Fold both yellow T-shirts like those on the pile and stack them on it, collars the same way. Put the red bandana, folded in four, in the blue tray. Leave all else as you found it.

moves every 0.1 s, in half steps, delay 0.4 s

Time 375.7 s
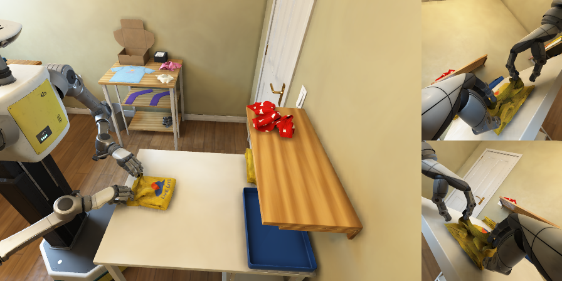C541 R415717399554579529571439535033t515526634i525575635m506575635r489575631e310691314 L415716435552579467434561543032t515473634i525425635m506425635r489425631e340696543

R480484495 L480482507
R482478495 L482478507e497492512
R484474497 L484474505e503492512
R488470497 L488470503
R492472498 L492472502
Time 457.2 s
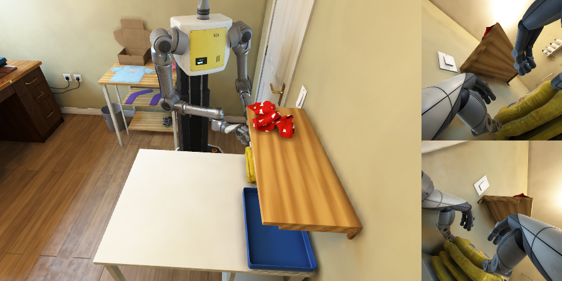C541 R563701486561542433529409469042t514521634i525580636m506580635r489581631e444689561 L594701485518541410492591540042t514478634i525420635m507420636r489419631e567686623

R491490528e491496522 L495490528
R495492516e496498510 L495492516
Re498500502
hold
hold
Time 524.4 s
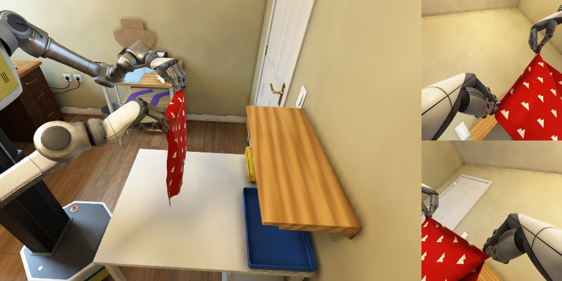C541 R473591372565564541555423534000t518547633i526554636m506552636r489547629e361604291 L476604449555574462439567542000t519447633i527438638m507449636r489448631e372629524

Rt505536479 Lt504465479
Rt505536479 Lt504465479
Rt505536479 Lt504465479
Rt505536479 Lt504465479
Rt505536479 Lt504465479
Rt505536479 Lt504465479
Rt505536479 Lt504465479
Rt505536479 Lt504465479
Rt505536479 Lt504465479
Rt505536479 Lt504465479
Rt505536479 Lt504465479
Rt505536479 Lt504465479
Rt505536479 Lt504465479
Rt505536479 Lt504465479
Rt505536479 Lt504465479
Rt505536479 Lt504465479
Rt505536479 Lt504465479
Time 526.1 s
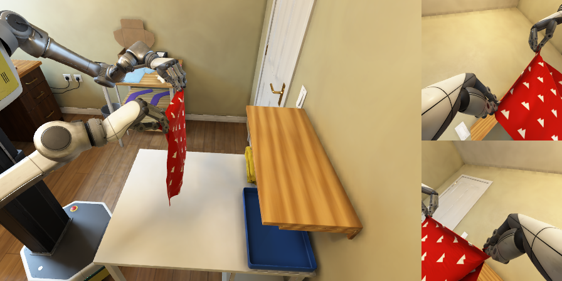C541 R473591372565564541555423534000t518547633i526554636m506552636r489547629e361604291 L476604449555574462439567542000t519446633i527438638m507449636r489448631e372629524

Rt505536479 Lt504465479
Rt505536479 Lt504466479
Rt505536479 Lt504466479
Rt505536479 Lt504466479
Rt505536479 Lt504466479
Rt505536479 Lt504466479
Rt505536479 Lt504466479
Rt505536479 Lt504466480
Rt505536479 Lt504466480
Rt505536479 Lt504466479
Rt505536479 Lt504466479
Rt505536479 Lt504466479
Rt505536479 Lt504466479
Rt505536479 Lt504466479
Rt505536479 Lt504466480
Rt505536479 Lt504466480
Rt505536479 Lt504466480
Rt505536479 Lt504466479
Rt505536479 Lt504466479
Rt505536479 Lt504466479
Rt505536479 Lt504466479
Rt505536479 Lt504466479
Rt505536479 Lt504466479
Rt505536479 Lt504466479
Rt505536479 Lt504466479
Rt505536479 Lt504466479
Rt505536479 Lt504465479
Rt505536479 Lt504465479
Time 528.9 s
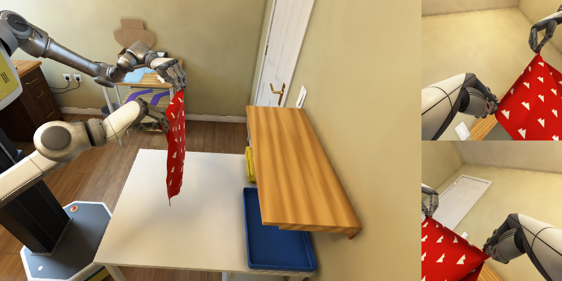C541 R473591372565564541555423534000t518547633i526554636m506552636r489547629e361604291 L476604449555574462439567542000t519446633i527437638m507448636r489448631e372629524

Rt505536479 Lt504465479
Rt505536479 Lt504465479
Rt505536479 Lt504465479
Rt505536479 Lt504465479
Rt505536479 Lt504465479
Rt505536479 Lt504465479
Rt505536479 Lt504465479
Rt505536479 L496498504t504465479
R492496498t505536479 L492496506t504465479
R486496499498498502500t505536479 L486494505t504465479
R476496499500498502500t505536479 L478492505t504465479
R470494499500498504500t505536479 L470490505500502500500t504465479
R464494498500496504500t505536479 L464488506t504465479
R460494500500496506500t505536479 L458486506500504498500t504465479
R454496500500496506500t505536479e479474475 L454484506t504465479
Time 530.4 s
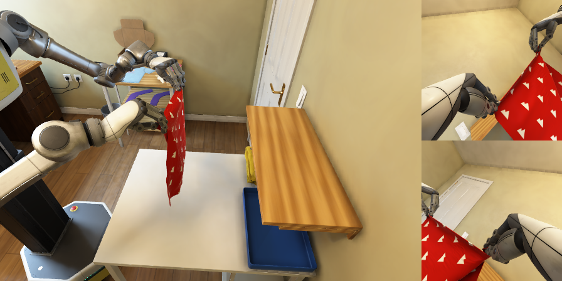C541 R472591372564565541555424534000t518547633i526554636m506552636r489547629e360603290 L475604449555574462439567542000t519447633i527438638m507449636r489448631e372630524

R450494500500496506500t505536479 L450482506500504500500t504465479
R446496500502494508500t505536479 L446480506t504465479
R446494500502494508500t505536479 L444480503502504500500t504465479
R444494499500494508500t505536479 L444482503t504465479
R444496499500494508500t505536479 L444480505500504500500t504466479
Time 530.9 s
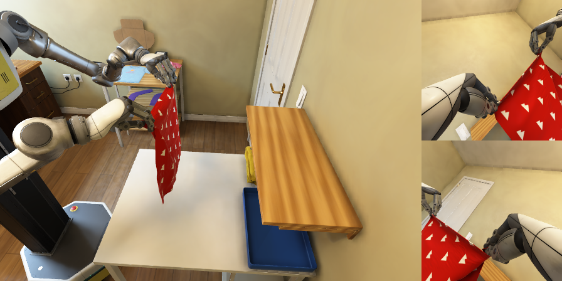C541 R462590373560567544557426535000t518547633i526554636m506552636r489547629e355600286 L465600450555574461440567543000t519446633i527438638m507448636r489448631e368631527

R444496501502494508500t505536479 L444478505500504500500t504466479
R444496501502494508500t505536479 L444480505t504466479
R446496502502494508500t505536479 L446482504500504500500t504466479
R450496500500494508500t505536479 L450482504500506500500t504466480
R454496500500496506500t505536479 L454484504t504466480
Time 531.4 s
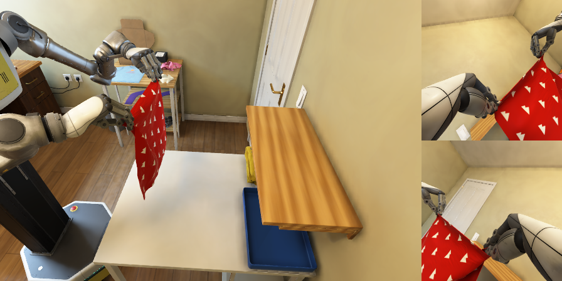C541 R448589373553570547561429536000t518547633i526554636m506552636r489547629e347595280 L451595451554574460440567544000t519446633i528438638m507448636r489448631e364631532

R458496500502496506500t505536479 L456486504502504500500t504466480
R464498500502496506500t505536479 L462488504t504466480
R468496501500496504500t505536479 L468486503t504466480e495488518
R476498499t505536479 L476488501t504466480e497444558
R482498499500498502500t505536479 L482492501t504466480e496406590
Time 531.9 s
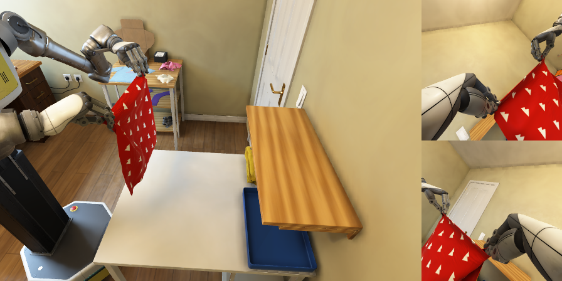C541 R435589374547572551563432537000t518547633i526554636m506552636r489547629e339590275 L439591451553574459441567545000t519446633i528437638m507448636r489448631e360630536

Rt505536479 L488498503t504466480e493424570
Rt505536479 Lt504467480
Rt505536479 L496500502500504500500t504467480
Rt505536479 Lt504467480
Rt505536479 Lt504467480
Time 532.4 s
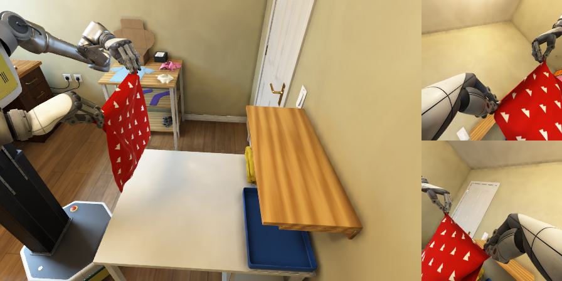C541 R429589374544573552565434538000t518547633i526554636m506552636r489547629e335587273 L433589451553574459442567546000t519445633i528437638m507447636r489448631e359620547

Rt505536479 Lt504467480
Rt505536479 Lt504467480
Rt505536479 Lt504467480
Rt505536479 Lt504467480
Rt505536479 Lt504467480 B498500500
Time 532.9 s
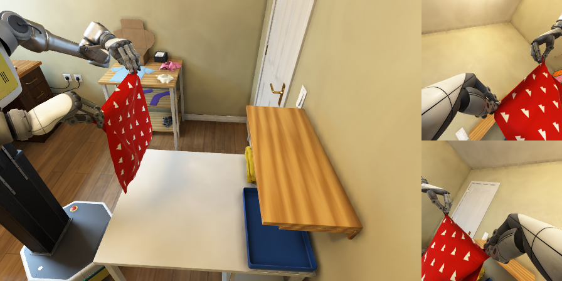C541 R429589374544573553565434538000t518547633i526554636m506552636r489547629e335587273 L433589451552574458442567547000t519445633i528437638m507447637r489448631e358616551

Rt505536479 Lt504467480 B488500500
Rt505536479 Lt504467480 B472500500
Rt505536479 Lt504467480 B459500500
Rt505536479 Lt504467480 B453500500
Rt505536479 Lt504467480 B457500500
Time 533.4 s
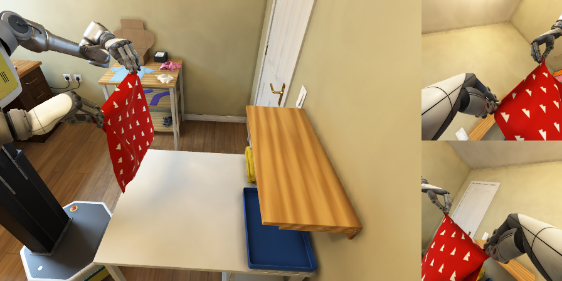C541 R429589374544573553565434538000t518547633i526554636m506552636r489547629e335587273 L433589451552574458442567547000t519445633i528437638m507447637r489448631e358616551

Rt505536479 Lt504467480 B469500500
Rt505536479 Lt504467480
Rt505536479 Lt504467480
Rt505536479 Lt504467480
R508502498t505536479 Lt504467480
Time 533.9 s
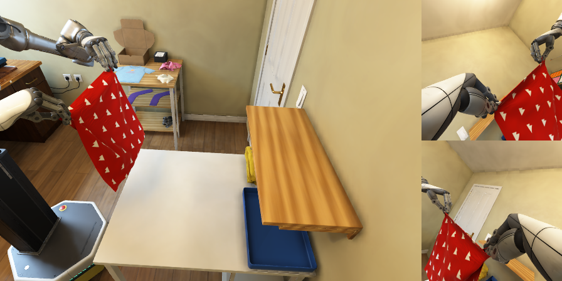C541 R405587375544573552564433538000t518547633i526554636m506552636r489547629e315587273 L409588452553574458443567547000t519445633i528437638m507447636r489448631e338616552

Rt505536479 Lt504467480
Rt505536479 Lt504467480
Rt505536479 Lt504467480
Rt505536479 Lt504467480
Rt505536479 Lt504467480
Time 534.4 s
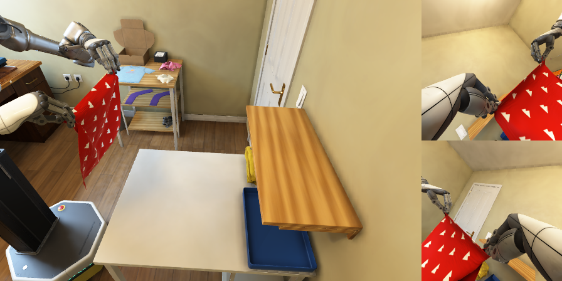C541 R409590375543573553565434538000t518547633i526554636m506552636r489547629e313587274 L413590452552575458442566547000t519445633i528437638m507447637r489448631e336616552

Rt505536479 Lt504467480
R498498500t505536479 L498498502500500500500t504467480
Rt505536479 L492496502t504467480
Rt505536479 Lt504467480
Rt505536479 Lt504467480
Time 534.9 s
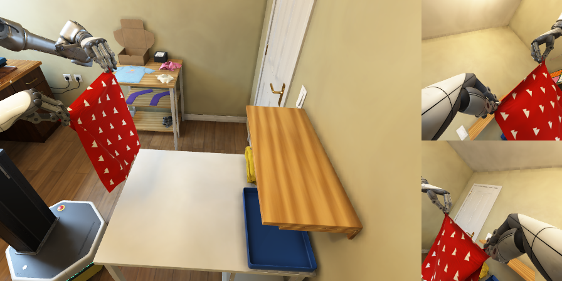C541 R407589375544573553565434538000t518547633i526554636m506552636r489547629e312587274 L411589452552574458442567547000t519445633i528437638m507447637r489448631e336616552

Rt505536479 Lt504467480
R500504500t505536479 L498504500t504467480
R498514500t505536479e502514500 L498514500t504467480e500512502
R496524498t505536479e502526500 L496526502t504467480e500526502
R496536498t505536479e502536500 L494536502t504467480e500538502
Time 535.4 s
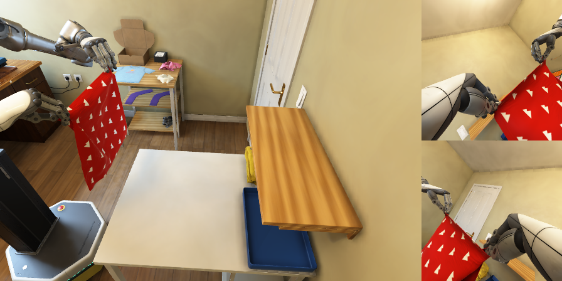C541 R406588375544573553565434538000t518547633i526554636m506552636r489547629e312587274 L410589452553574459442567546000t519445633i528437638m507447636r489448631e336616551

R498544500t505536479e502542500 L496546502t504467480e498544500
R498552500t505536479e500550502 L496552500t504467480e494550500
R498548498t505536479e500546500 L496548500t504467480e496546500
R496542498t505536479e500540500 L496542502t504467480e498542502
R496538500t505536479e502538500 L496542502t504467480e500540502
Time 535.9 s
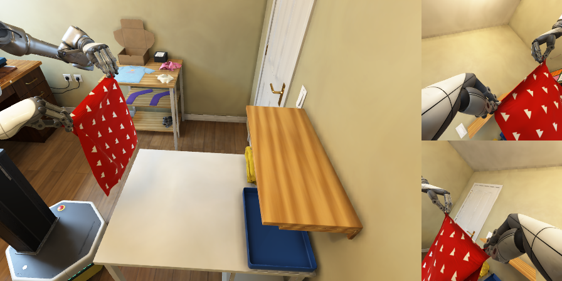C541 R407595376544573552565434538000t518547633i526554636m506552636r489547629e312592274 L411595452553574459442567546000t519445633i528437638m507447636r489448631e336621551

R498540500t505536479e502540500 L496542502t504467480e500542502
R498542500t505536479e502540500 L496544502t504467480e500542502
R498542500t505536479e502540500 L496544502t504467480e500542502
R498538500t505536479e502538500 L496540502t504467480e502540502
R498538498t505536479e502538500 L496540502t504467480e502540502
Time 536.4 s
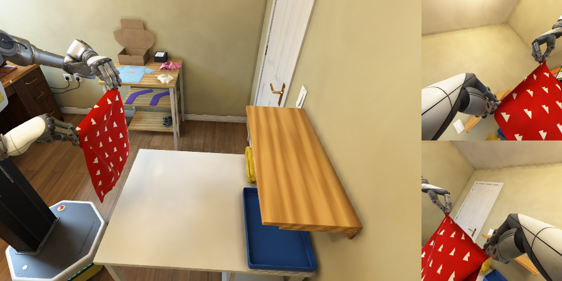C541 R407607376544573552565434538000t518547633i526554636m506552636r489547629e312605274 L411608452553574459442567546000t519445633i528436638m507447636r489448631e335633551

R498542498t505536479e502542500 L496544502t504467480e500544502
R498546500t505536479e502544500 L496548502t504467480e498546500
R498540500t505536479e502540500 L496542500t504467480e500542500
R498536498t505536479e502536500 L496538500t504467480e500538502
R496536498t505536479e502536498 L496536502t504467480e502536502
